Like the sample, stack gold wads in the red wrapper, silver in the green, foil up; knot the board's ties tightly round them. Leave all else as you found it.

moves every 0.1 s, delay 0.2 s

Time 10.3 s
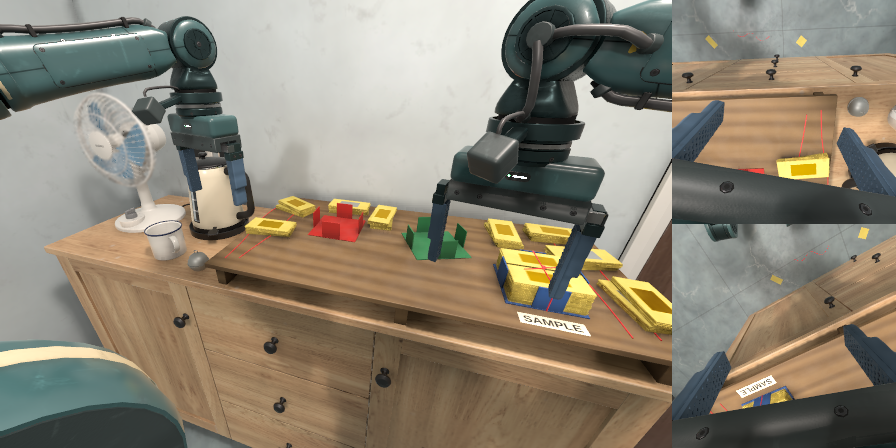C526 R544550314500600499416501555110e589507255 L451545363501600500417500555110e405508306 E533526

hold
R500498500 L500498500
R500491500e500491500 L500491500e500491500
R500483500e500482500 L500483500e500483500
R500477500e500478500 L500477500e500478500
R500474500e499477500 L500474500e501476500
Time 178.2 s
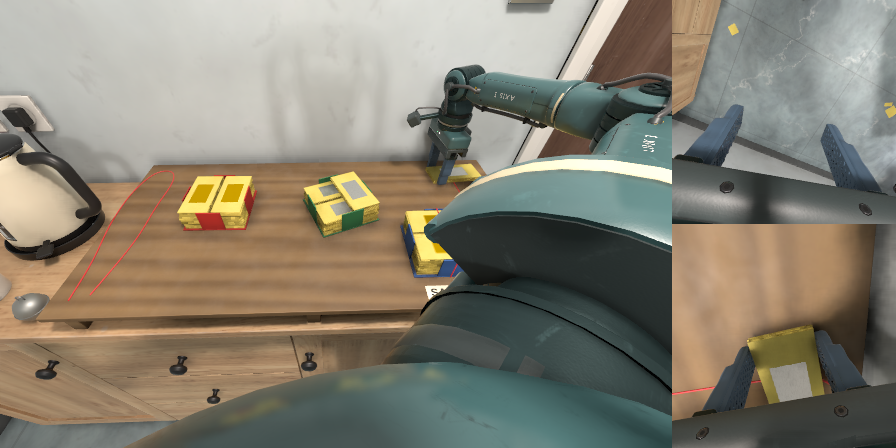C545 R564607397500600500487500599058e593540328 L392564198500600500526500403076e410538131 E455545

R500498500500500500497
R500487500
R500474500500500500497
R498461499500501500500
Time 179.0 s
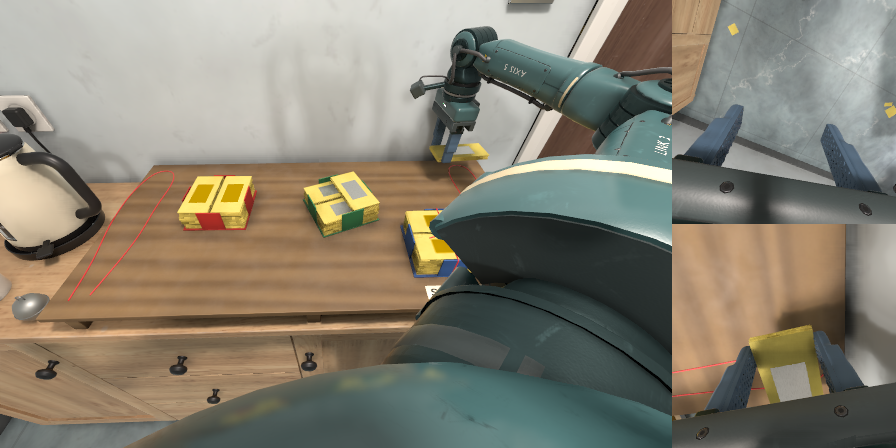C545 R562589396500600500491500600055e593540328 L392564198500600500526500403076e410538131 E455545

R449492484500525503500
R450494484500526503500
R449496484501526503500
R449499484501526503500
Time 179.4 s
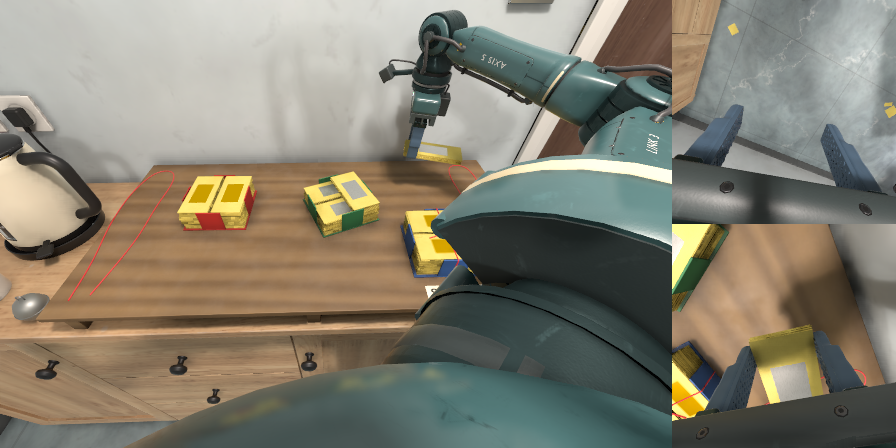C545 R541584389496600502527499596055e591540330 L392564198500600500526500403076e410538131 E455545

R450501484501526503500
R451504485501526503500
R450506485501526502500e476500516 Le501500500
R451508485502526502500e473500518
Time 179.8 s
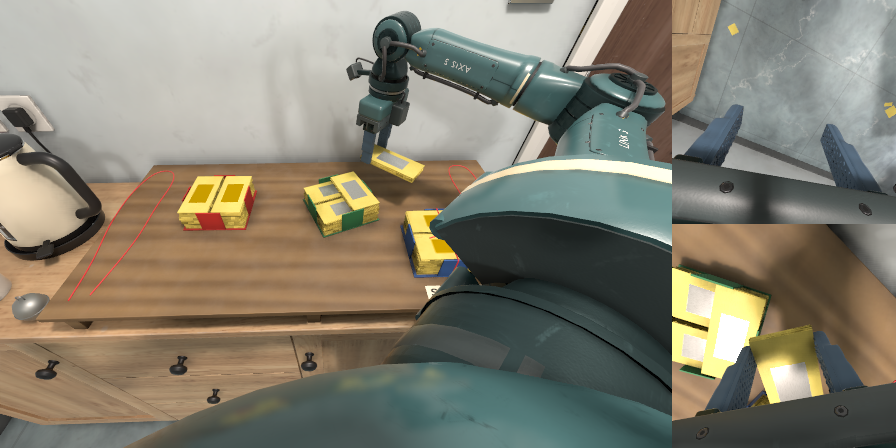C545 R522584383494600505558499581055e584541336 L392564198500600500526500403076e410538131 E455545

R453509486502525502500e471501516
R461509488501521502500
R470507491501516501500
R484504495501509501500
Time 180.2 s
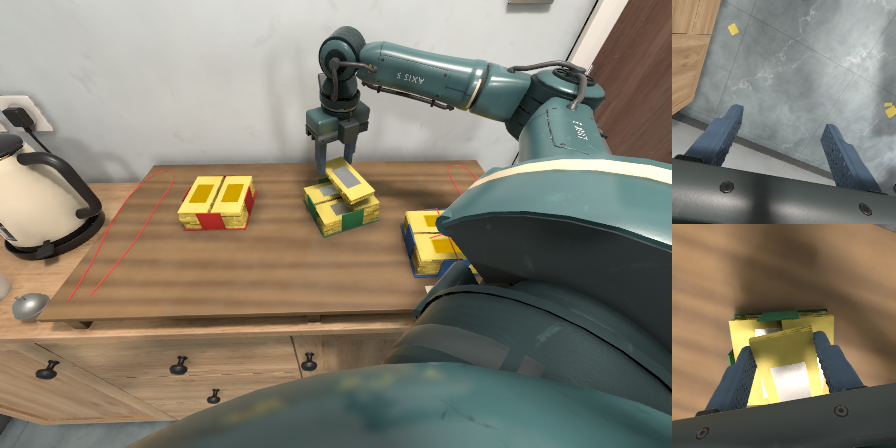C545 R498588376494599511586499550055e573541343 L392565198500600500526500403076e410538131 E455545

R495501498
hold
hold
R500506499499500500500
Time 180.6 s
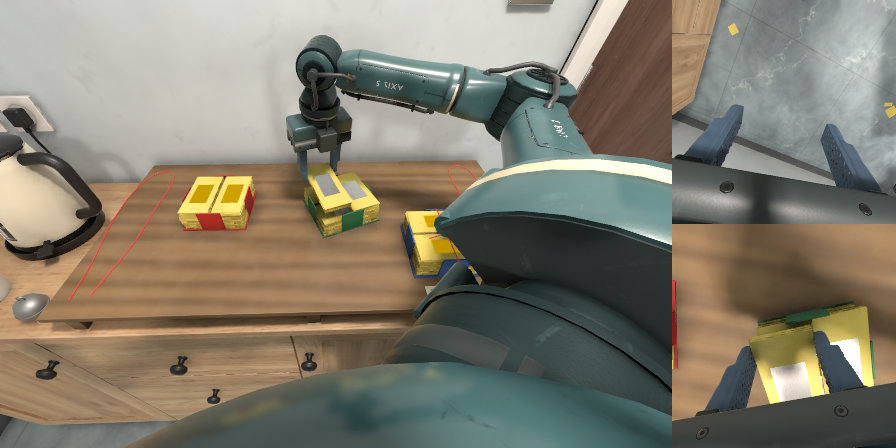C545 R492589374495599513592499540055e567542345 L392565198500600500526500403076e410538131 E455545

R500511497498500500500
R500512497
R500510497
R500509498497500499500
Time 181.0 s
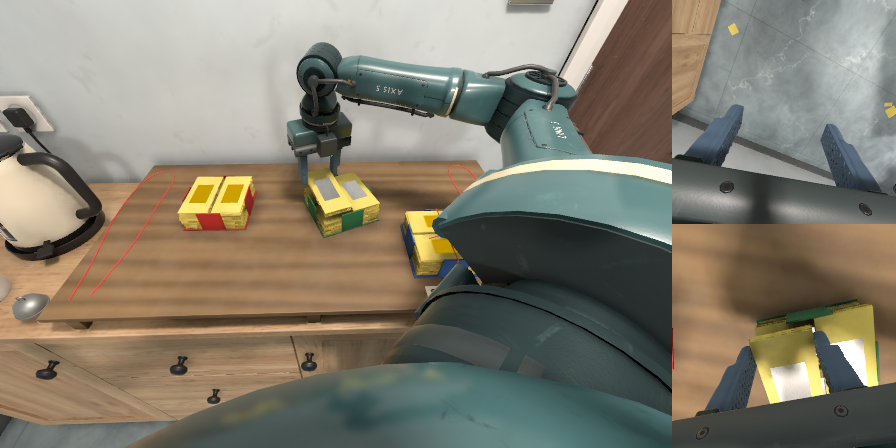C545 R492592373495599511592500540055e567543345 L392565198500600500526500403076e410538131 E455545

R499508498495500498500
R499506499496500498500
R500503500498500499511
R500501500
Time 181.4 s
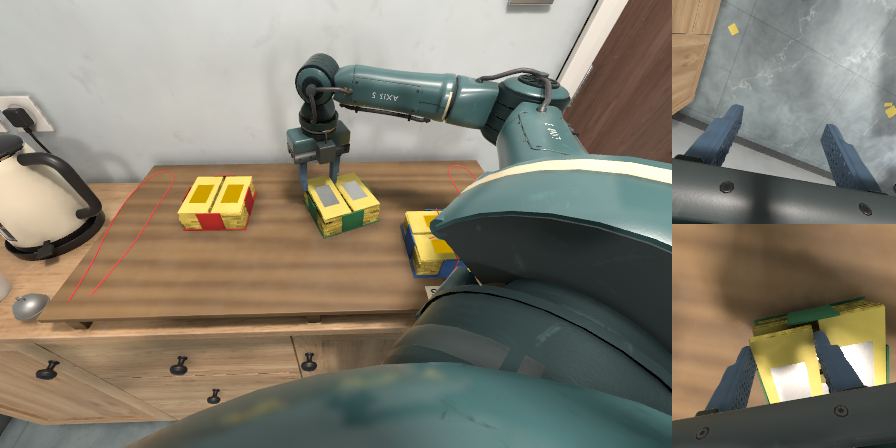C545 R492596373497600507591500540055e566544346 L392565198500600500526500403076e410538131 E455545

hold
R500500500
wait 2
R500487499
R497475496500500500497
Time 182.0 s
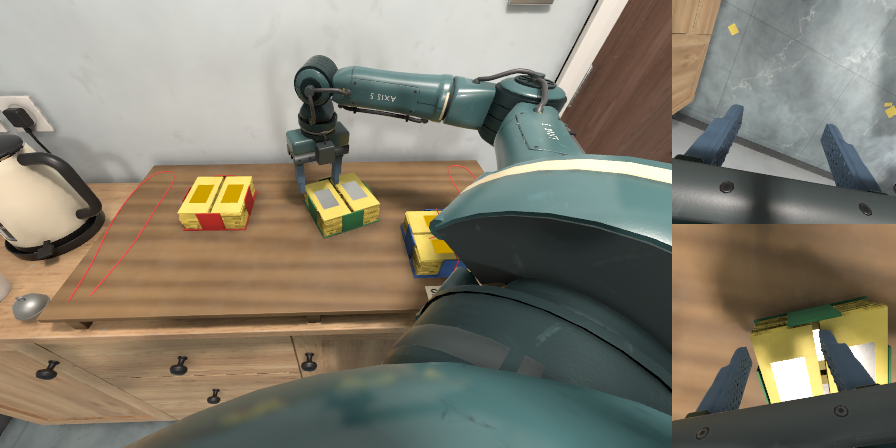C545 R492596373497600506592500540066e565544346 L392565198500600500526500403076e410538131 E455545

R486475483500497500500
R474480469500493499497
R467484462499491499500
R466487460499491500497e471494508
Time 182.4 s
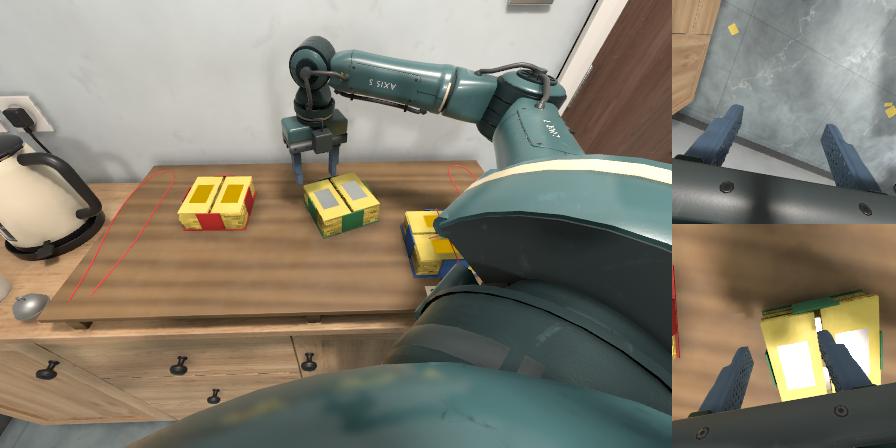C545 R489589369497600506591500542063e563543347 L392565198500600500526500403076e410538131 E455545

R467489460499492500500e469494507
R467490460499492499497e465495505
R466491459499491499500e463495504
R466491459499491500497
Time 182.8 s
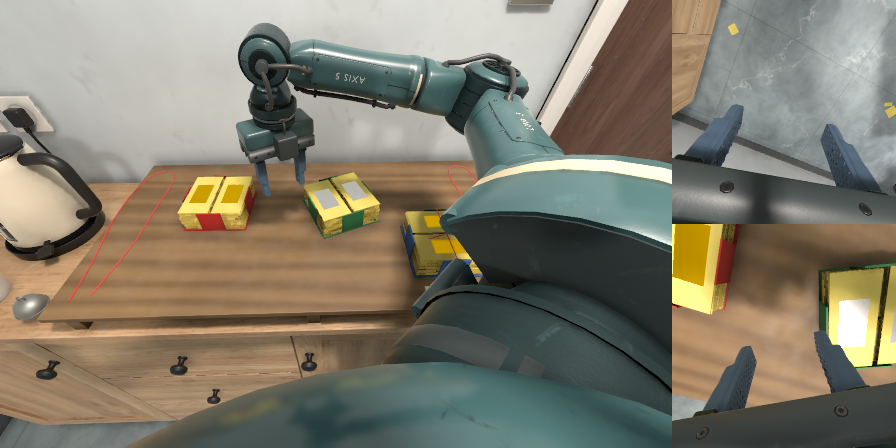C545 R475583352497600505585500553057e551541350 L392565198500600500526500403076e410538131 E455545

R466492459499491500500
R466494460499491499497
R467496460499492499500
R467497460499492500497
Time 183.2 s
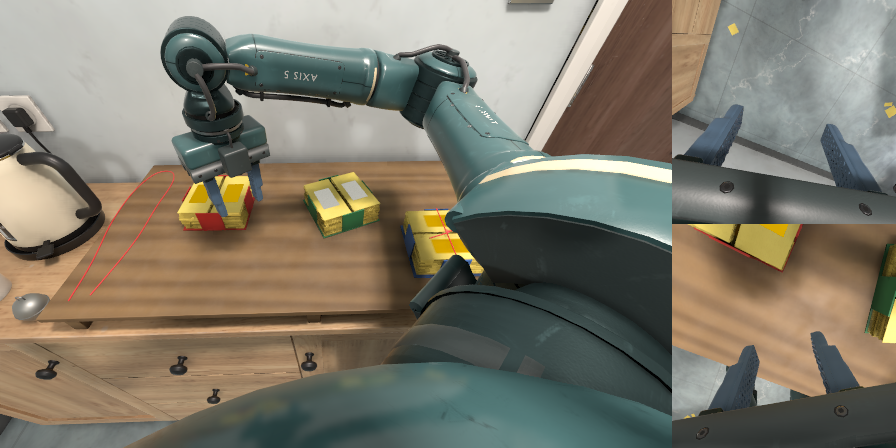C545 R460578334498600503577500564051e533538351 L392564198500600500526500403076e410538131 E455545

R466498459499491500500
R466499459499491500500
R466500459499491500500
R466501460499491499500
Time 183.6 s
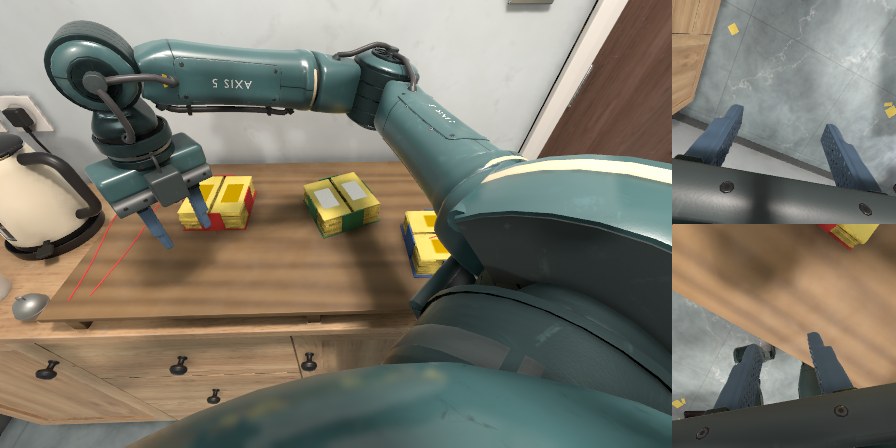C545 R445577317499600502568499574045e513537347 L392564198500600500526500403076e410538131 E455545

R466503460500491499500
R467503461500492500500
R472502466499493500500
R480502475499495500500
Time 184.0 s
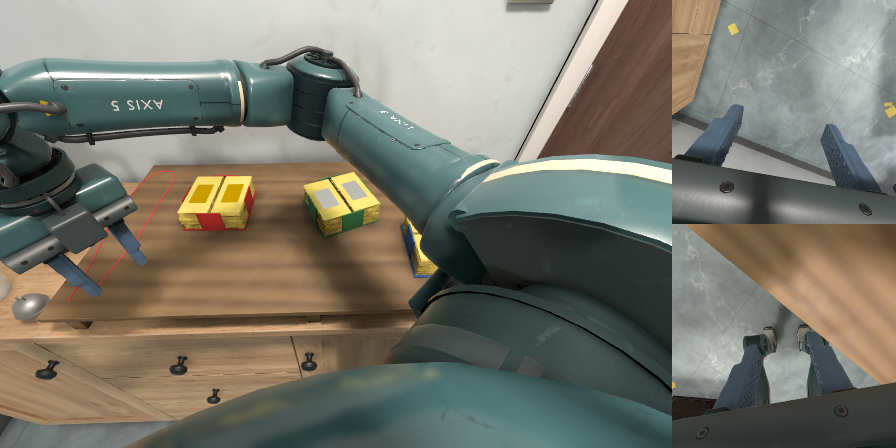C545 R432577301500600501558499581045e494536337 L392564198500600500526500403076e410538131 E455545

R489501487500497501500
hold
R500500500
hold
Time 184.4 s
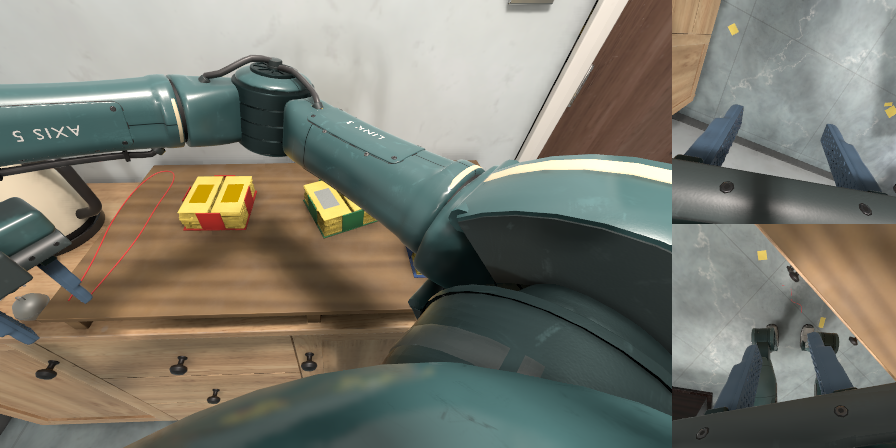C545 R421578288500600500550499587045e483535328 L392565198500600500526500403076e410538131 E455545

B500500499
B502504492
B506511478
B511519463
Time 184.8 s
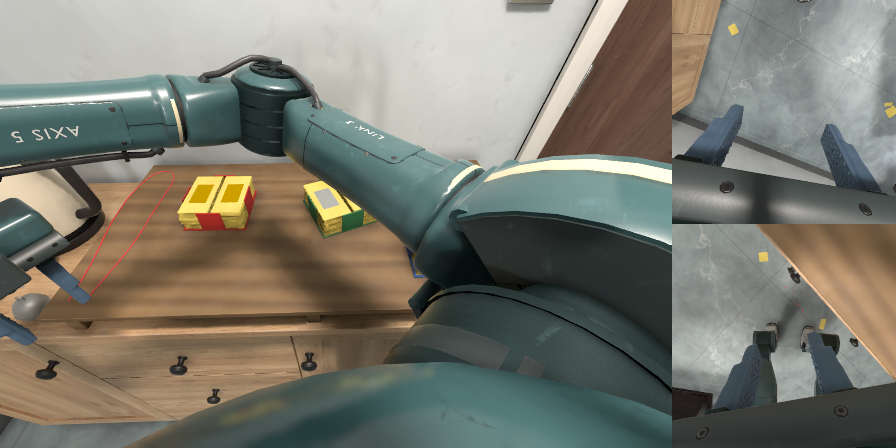C545 R421578288500600501550500587045e483535328 L392565198500600500526500403076e410538131 E455545

B514525452
B516529444
B518531439
B518530440
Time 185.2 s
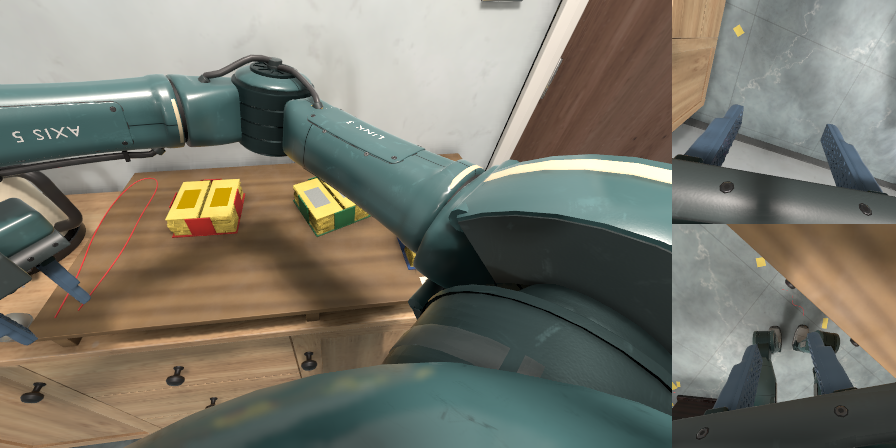C545 R421578288500600500550500587045e483535329 L392564198500600500526500403076e410538131 E455545

B516527446
B512522456
B508515469
B504508484
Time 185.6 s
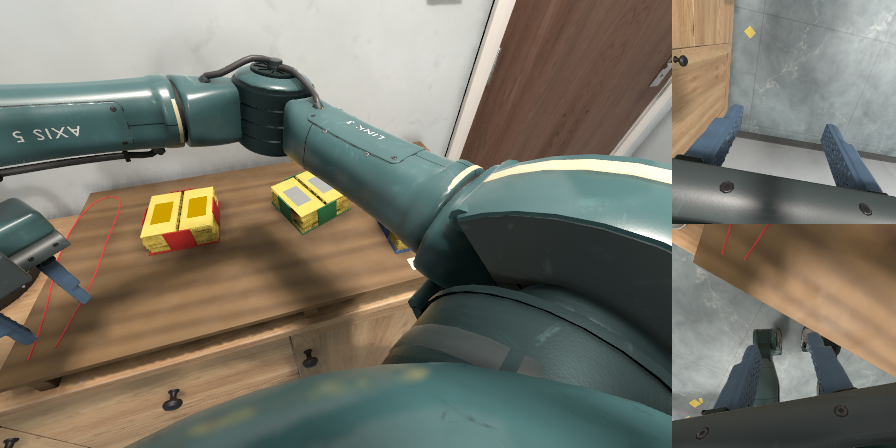C545 R421578288500600500550500587045e484535329 L392565198500600500526500403076e407538132 E455545

hold
hold
hold
hold
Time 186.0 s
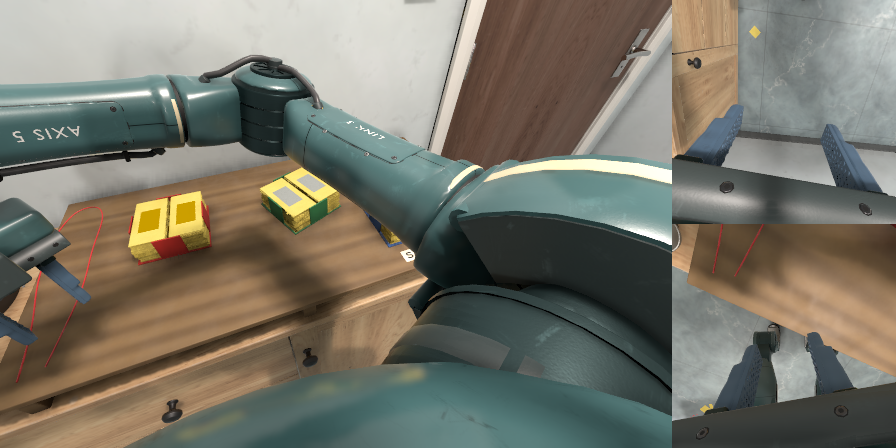C545 R421578288500600500550500587045e484535328 L392565198500600500526500403076e410538131 E455545

hold
E503500
E520500
E551500
E585500
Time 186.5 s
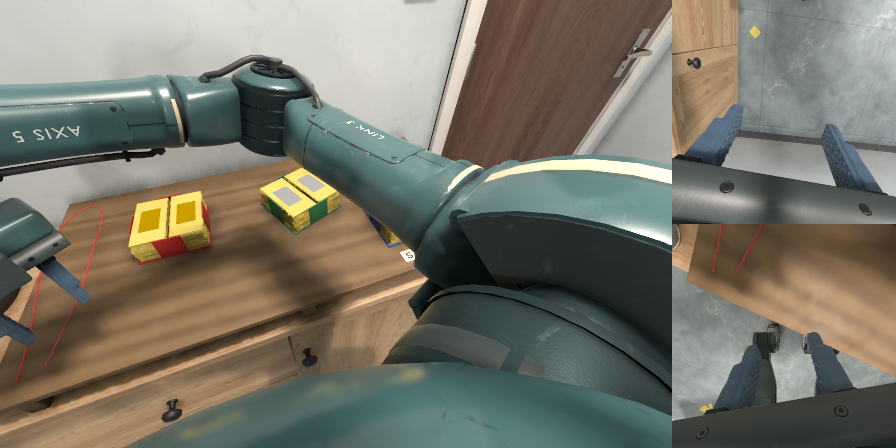C545 R421578288500600500550500586045e484535329 L392564198500600500526500403076e410538131 E455545

E612500
E623500
E618500
E595500
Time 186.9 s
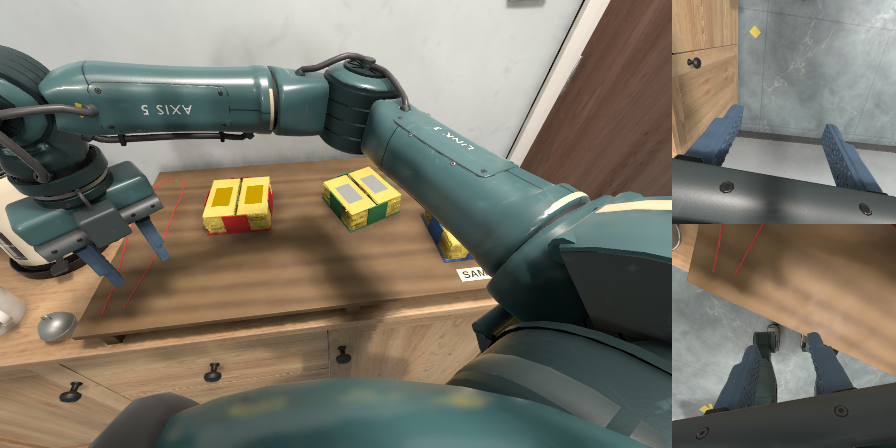C545 R437578305500600501569500572045e507535330 L388564224500600500502500400076e389538155 E469545

E560500
hold
hold
hold
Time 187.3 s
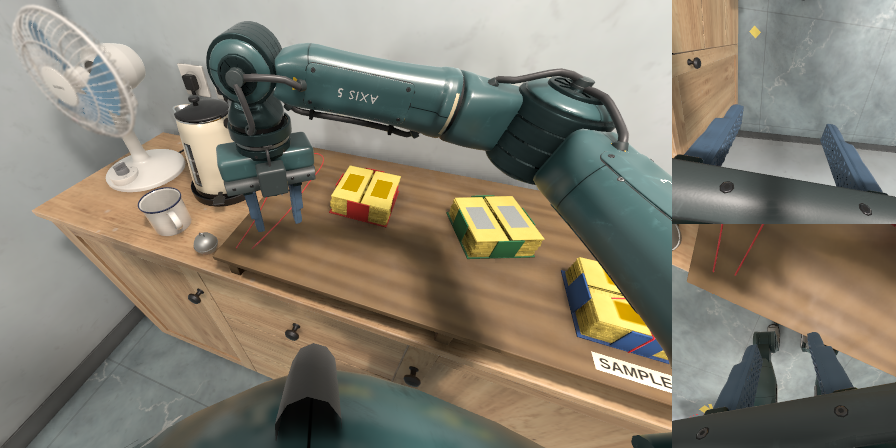C545 R482578326500600501595500530045e555535314 L400564280500600500453500411076e367538218 E498545

hold
hold
hold
R494502507500509500500
R487504515500520500500
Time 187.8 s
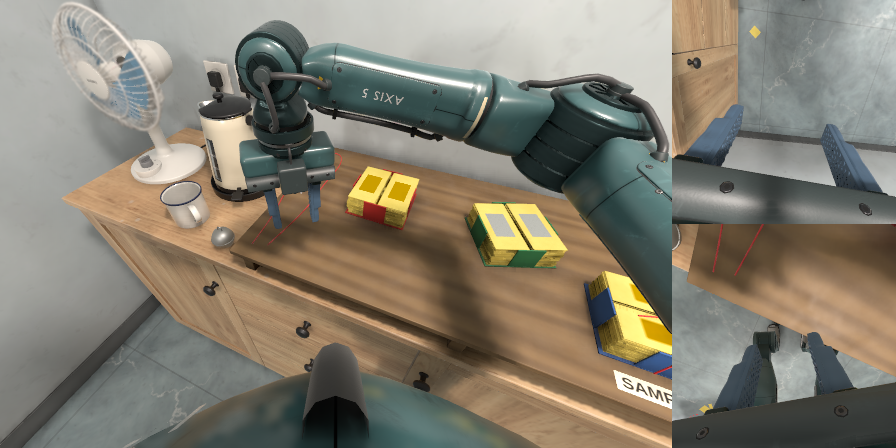C545 R486578327500600501597500526045e559535312 L402564284500600500450500413076e367538224 E500545

R482507520500526500500
R481509521500528500500
R480511522500529500500
R480513523500530501500
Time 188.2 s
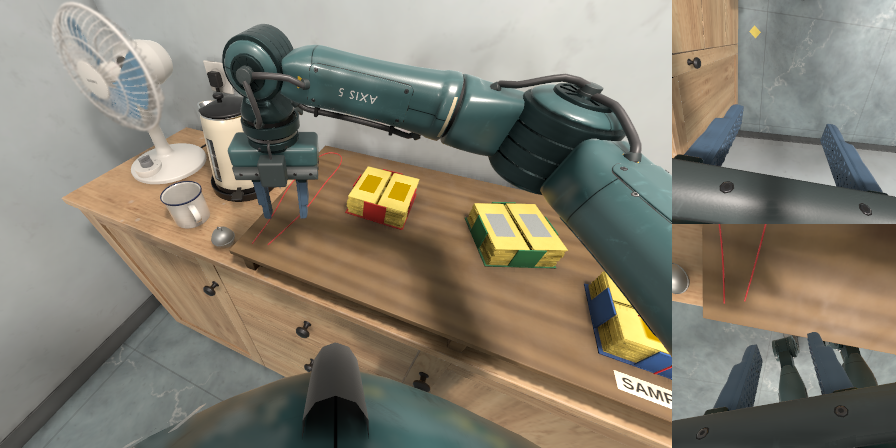C545 R481580332500600500600500501045e553536312 L402564284500600500450500413076e367538224 E500545

R482517521500529501500
R484520519500526500500
R489522512500515500500
R495522505
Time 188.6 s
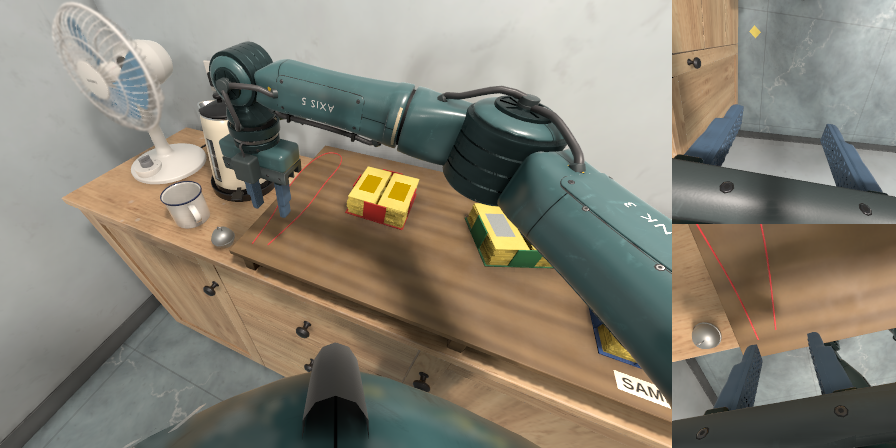C545 R472587343500600500589500454045e540538310 L402564284500600500450500413076e367538224 E500545

R499513501501501500500
R500504500
R500500500
hold
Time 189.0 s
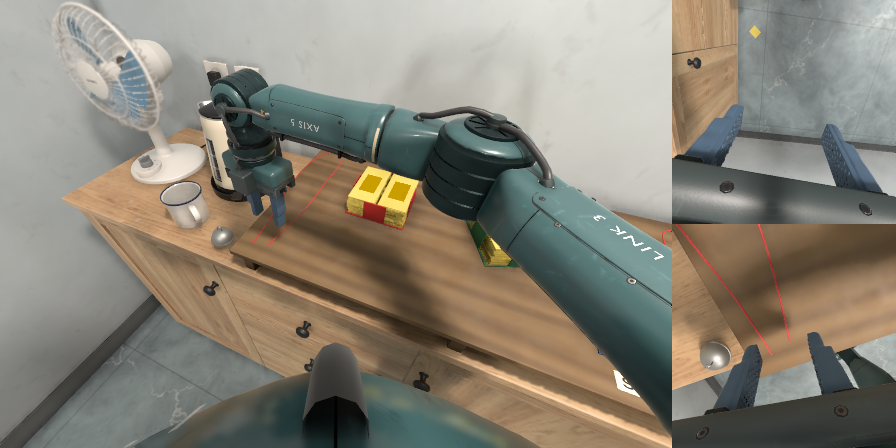C545 R470594345500600500584499445045e535541309 L402564284500600500450500413076e367538224 E500545

hold
hold
R502510501500500501477
R504521503
R504526503499499500500
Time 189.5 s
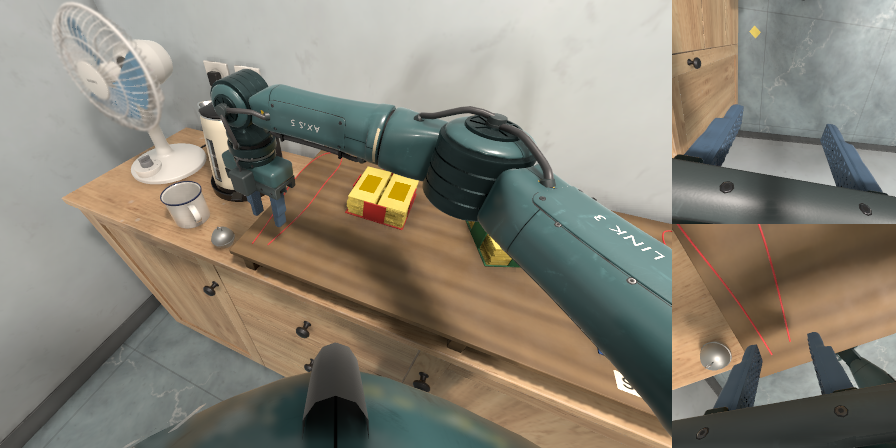C545 R470595345500600500584500446045e535541309 L402564284500600500450500413076e367538224 E500545

R503525502
R502521501
R501516501
R500509500
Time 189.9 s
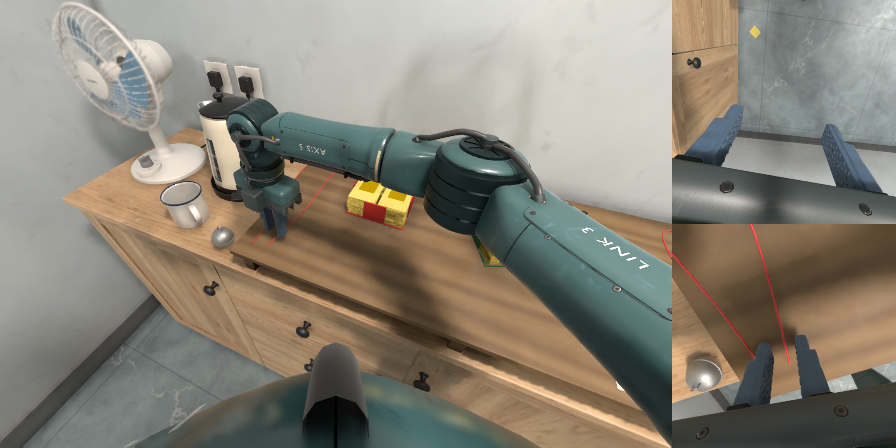C545 R471605346500600499584500446022e537547309 L402564284500600500450500413076e367538224 E500545

R499503500500500500478
hold
R499503500
hold
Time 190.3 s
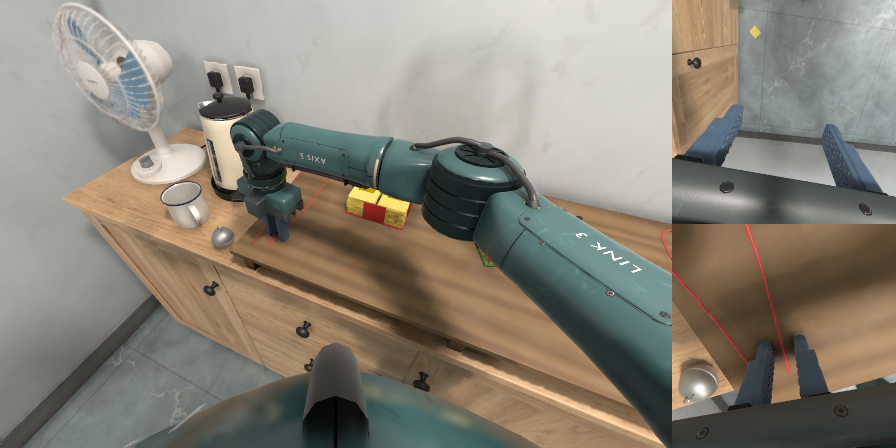C545 R472608346500600499584499446016e536549309 L402564284500600500450500413076e367538224 E500545

hold
hold
R499501501
R501491502
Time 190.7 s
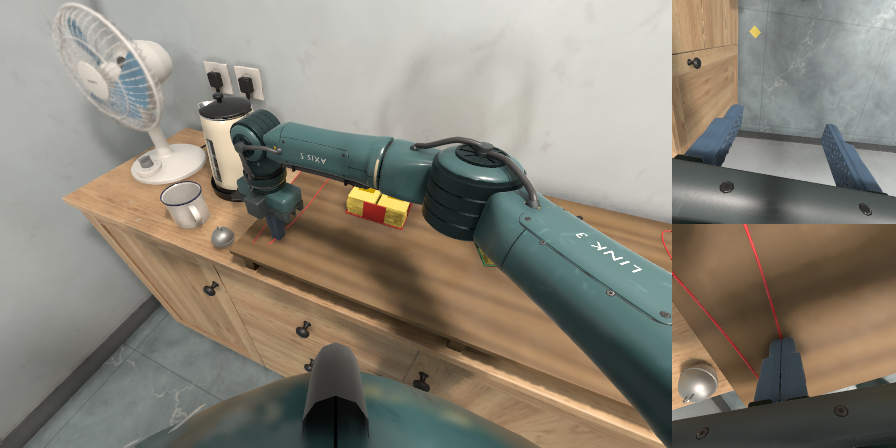C545 R472608346500600499584499446000e536549309 L402564284500600500450500413076e367538224 E500545

R503478504
R507462504
R513456504500498501500
R525461502500490500500
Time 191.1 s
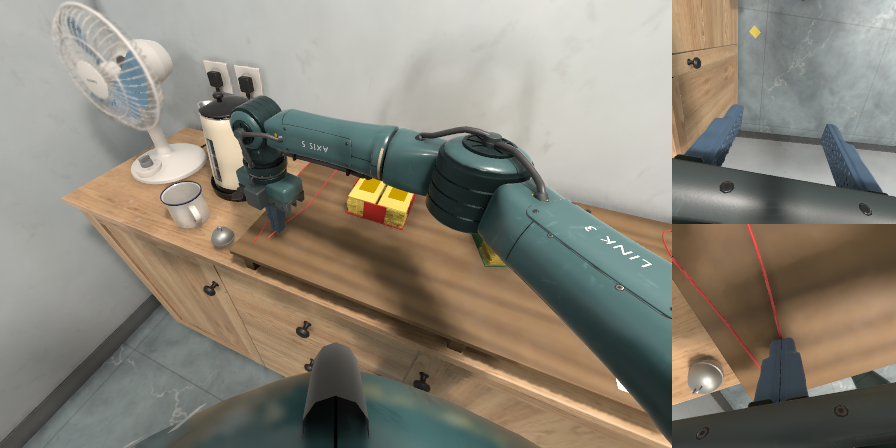C545 R473602347500600499584500446000e537546309 L402564284500600500450500413076e367538224 E500545

R537470499500481500500
R545481496500476500500
R549489494500473500500
R550492493500472500500
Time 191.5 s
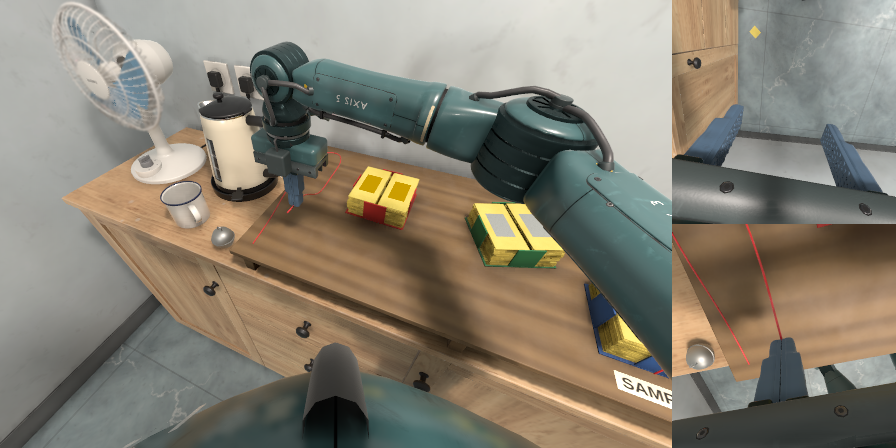C545 R485586348499600500593501464000e549538311 L402564284500600500450500413076e367538224 E500545

R550491493500472500500
R550491493500472500500
R548492494500473499500
R540493495500478499500
